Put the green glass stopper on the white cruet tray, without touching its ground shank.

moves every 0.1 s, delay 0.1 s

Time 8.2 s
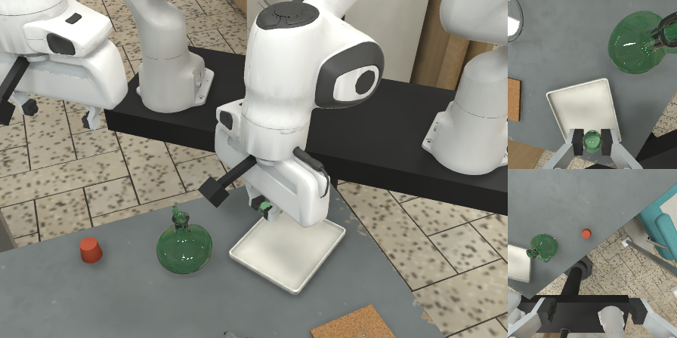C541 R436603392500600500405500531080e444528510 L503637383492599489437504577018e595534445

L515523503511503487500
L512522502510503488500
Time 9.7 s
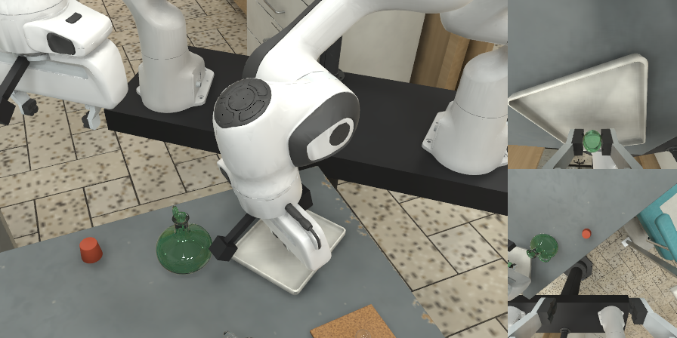C541 R436603392500600500405500531080e444528510 L511654384521597514444500583018e589544432

L500503500
hold
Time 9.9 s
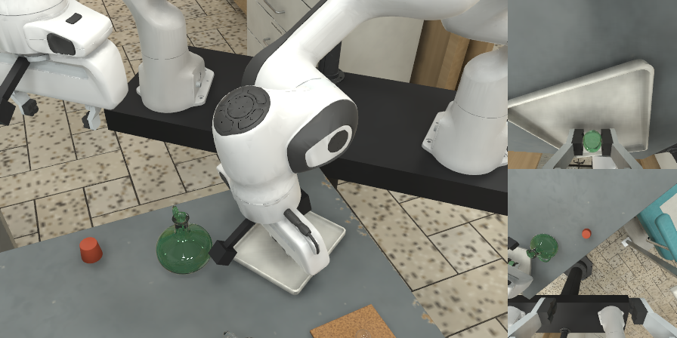C541 R436603392500600500405500531080e444528510 L511656385521597514444500583018e588545431

hold
L500501500500500500515
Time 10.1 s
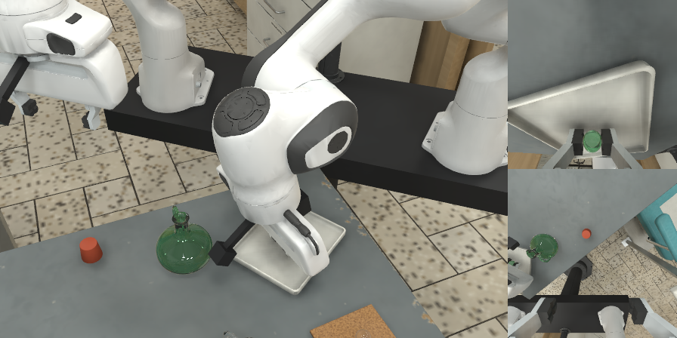C541 R436603392500600500405500531080e444528510 L511657385521597514444500583018e588545431

hold
hold
hold
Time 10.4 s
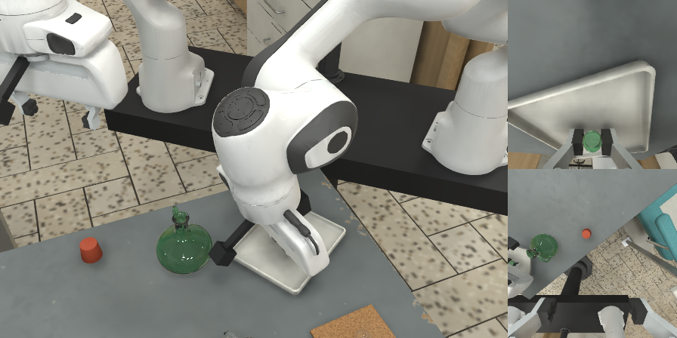C541 R436603392500600500405500531080e444528510 L511657385521597515444500583018e588545431

hold
hold
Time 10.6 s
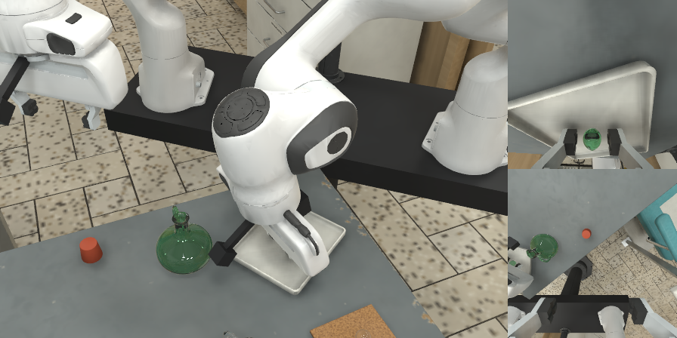C541 R436603392500600500405500531080e444528510 L511657385521597515444500583033e588545431

L500493500500500500540
L500483500500500500540
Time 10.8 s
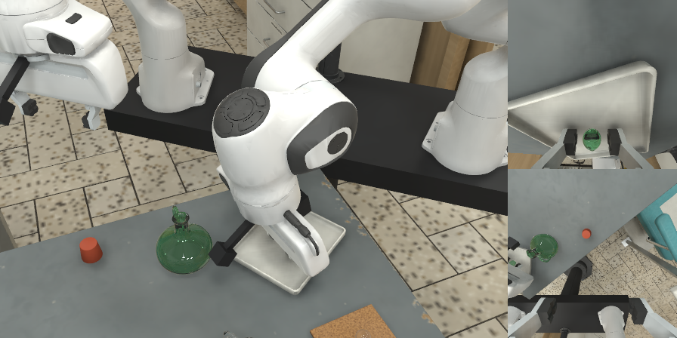C541 R436603392500600500405500531080e444528510 L511657385521597515444500583033e588545431

L499469499499500500525
L498457499
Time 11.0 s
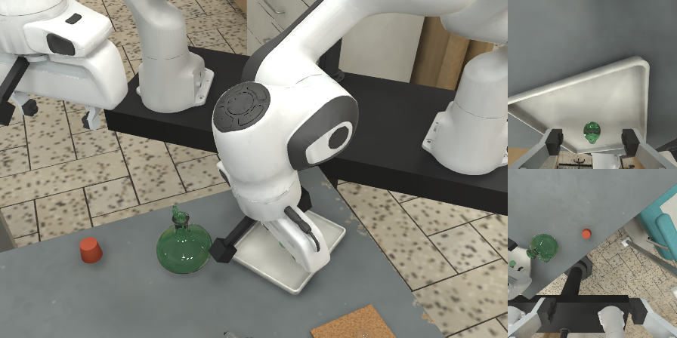C541 R436603392500600500405500531080e444528510 L511654385521597515444500583073e589544432

L497452498500500500500
L497457498
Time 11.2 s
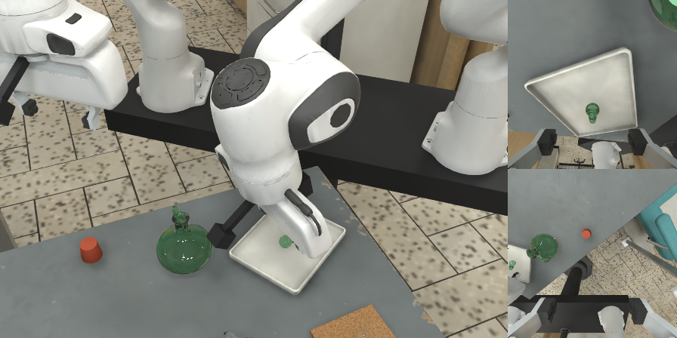C541 R436603392500600500405500531080e444528510 L511645384521597514444501583080e590541436

L498469498
L499480498
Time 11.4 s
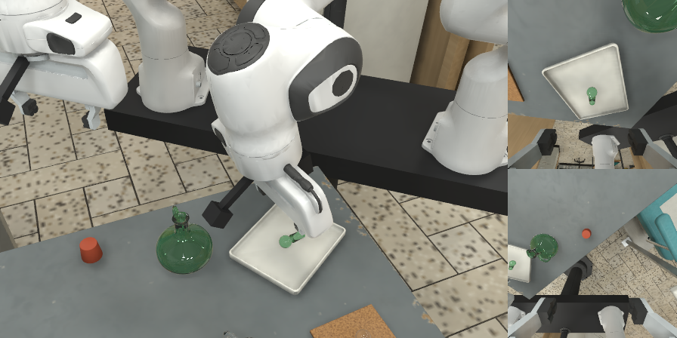C541 R436603392500600500405500531080e444528510 L510635384521597514444500583080e592539439

L499490499
hold
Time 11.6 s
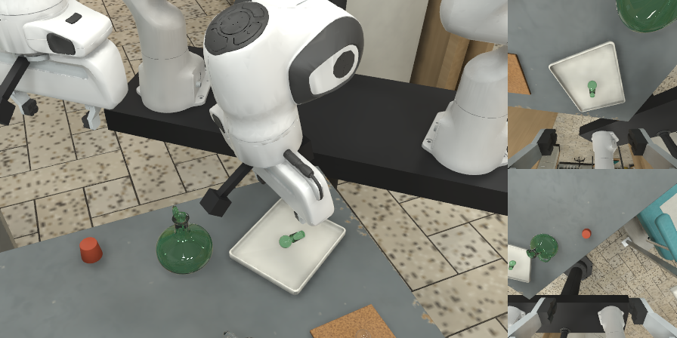C541 R436603392500600500405500531080e444528510 L510630384521597514444500583080e592538440

hold
hold
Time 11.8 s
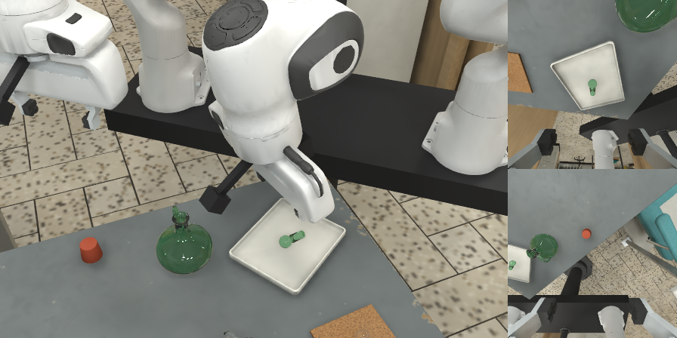C541 R436603392500600500405500531080e444528510 L510629383521597514444500583080e592538440

hold
hold
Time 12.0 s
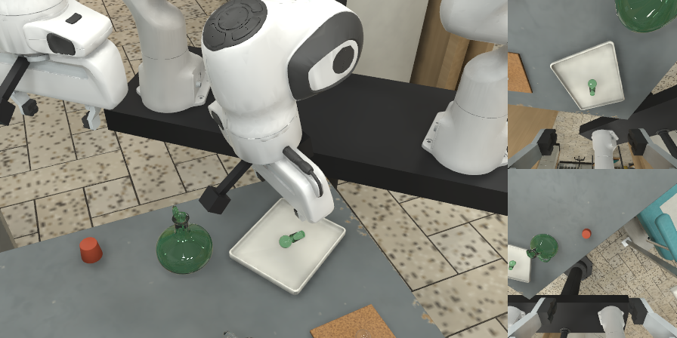C541 R436603392500600500405500531080e444528510 L510629384521597514444500583080e592538440

hold
hold
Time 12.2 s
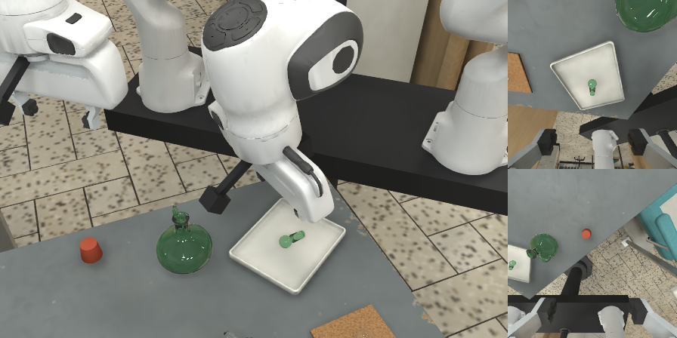C541 R436603392500600500405500531080e444528510 L510629384521597514444500583080e592538440

hold
hold
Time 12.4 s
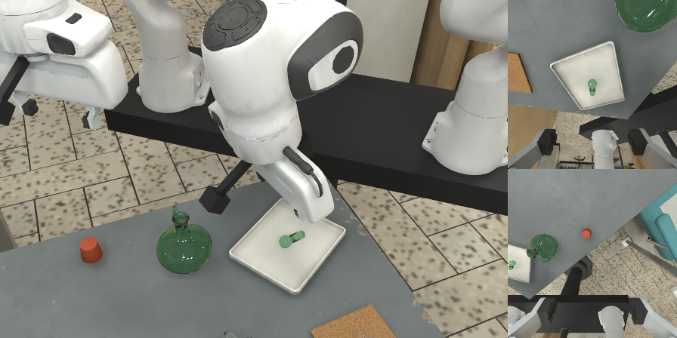C541 R436603392500600500405500531080e444528510 L510629384521597514444500583080e592538440

hold
hold
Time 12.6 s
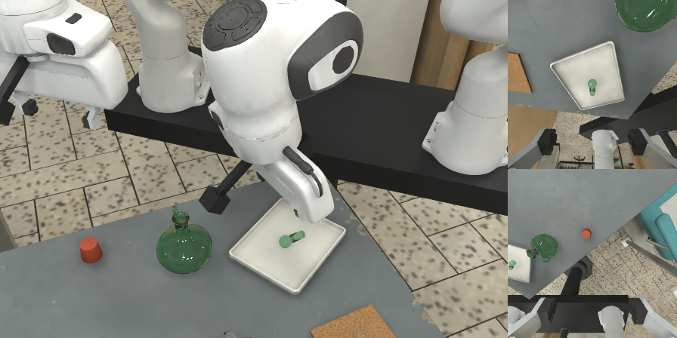C541 R436603392500600500405500531080e444528510 L510629384521597514444500583080e592538440

done
